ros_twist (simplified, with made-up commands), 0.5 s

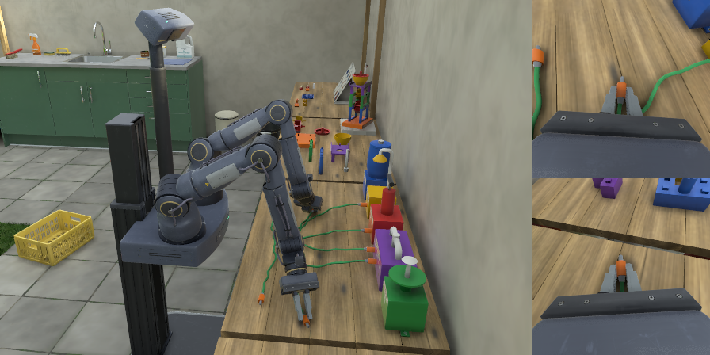R 495 -385 18, 25 -71 -66, -94 -33 0, 16. L 497 311 18, 21 68 -70, 96 -29 0, 16. Base. Camera 516 -1505 944, -11 91 -40, 99 12 0

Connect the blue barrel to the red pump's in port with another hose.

right_twist: {linear: {x: 0.014, y: 0.061, z: 0.064}, angular: {x: 0.01, y: -0.01, z: 0.05}}
right_gripper: {position: 0.000}
left_twist: {linear: {x: 0.017, y: 0.028, z: 0.057}, angular: {x: -0.02, y: 0.00, z: -0.07}}
left_gripper: {position: 0.000}
cmd_vel: {linear: {x: 0.000, y: 0.000}, angular: {z: 0.000}}
